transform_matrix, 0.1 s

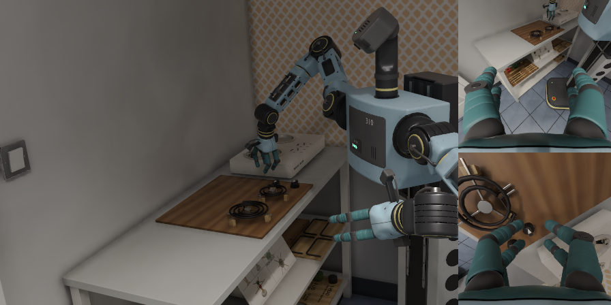R 241 -531 114, -1 -27 -96, 29 -92 26, 31, tips 19 -24 132, 19 23 131, -19 24 131, -19 -24 131. L 360 421 303, 5 -90 -43, -100 -5 -2, 112, tips 19 66 131, 19 -66 131, -19 -66 131, -19 66 131. Base. Camera 856 1286 775, -24 -92 -30, -96 28 -9
right matrix: 0.957 0.290 -0.011 0.241 0.276 -0.922 -0.272 -0.531 -0.088 0.257 -0.962 0.114; gripper: 0.031; thumb: 0.019 -0.024 0.132; index: 0.019 0.023 0.131; middle: -0.019 0.024 0.131; ring: -0.019 -0.024 0.131
left matrix: 0.002 -0.999 0.050 0.360 -0.426 -0.046 -0.904 0.421 0.905 -0.019 -0.425 0.303; gripper: 0.112; thumb: 0.019 0.066 0.131; index: 0.019 -0.066 0.131; middle: -0.019 -0.066 0.131; ring: -0.019 0.066 0.131
base: 0.000 0.000 0.000

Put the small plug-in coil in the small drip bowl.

right matrix: 0.928 0.227 -0.295 0.242 0.193 -0.971 -0.141 -0.477 -0.319 0.074 -0.945 0.099; gripper: 0.030
left matrix: 0.001 -0.999 0.050 0.360 -0.427 -0.045 -0.903 0.421 0.904 -0.020 -0.426 0.303
